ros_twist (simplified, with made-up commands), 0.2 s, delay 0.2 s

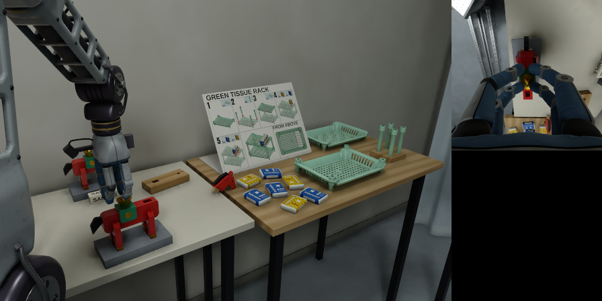R 681 56 160, 0 0 -100, 66 75 1, 6, tips 19 -11 147, 18 11 147, -18 12 147, -18 -12 147. Camera 62 -359 554, 90 23 -38, 24 -97 0

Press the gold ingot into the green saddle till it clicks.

twist: {linear: {x: 0.001, y: 0.000, z: -0.039}, angular: {x: 0.00, y: 0.00, z: 0.00}}
gripper: {position: 0.000}
thumb: {thumb_x: 0.000, thumb_y: 0.005, thumb_z: -0.007}
index: {index_x: 0.000, index_y: -0.013, index_z: -0.009}
middle: {middle_x: 0.000, middle_y: -0.010, middle_z: -0.008}
ring: {ring_x: 0.000, ring_y: 0.011, ring_z: -0.009}
